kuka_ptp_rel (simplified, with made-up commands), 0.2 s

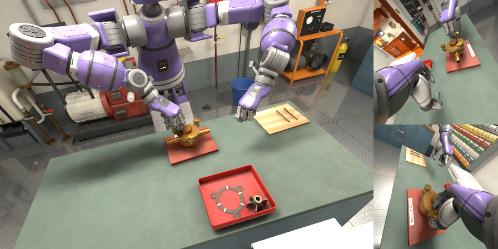R joints 137 38 -134 134 -143 35 -109, 382 -41 113, 0 -1 -100, 61 79 0, 29, tips 15 25 124, 24 69 125, 7 68 125, -10 40 66. L joints 127 67 -120 106 114 -40 -42, 471 224 123, 0 0 -100, -42 91 0, 16, tips 17 -25 107, 17 -68 108, 6 -43 74, -10 -40 66. Torso joints 434. Base. Camera 952 -94 607, -74 14 -66, 28 95 -12

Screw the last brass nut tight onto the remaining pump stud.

R: PTP_REL {A1 0.49, A2 0.55, A3 -0.65, A4 -0.08, A5 0.16, A6 -1.55, A7 -1.78}
L: PTP_REL {A1 0.18, A2 -0.09, A3 -0.10, A4 0.26, A5 -0.35, A6 0.07, A7 0.51}
L: GRIP(15.3)
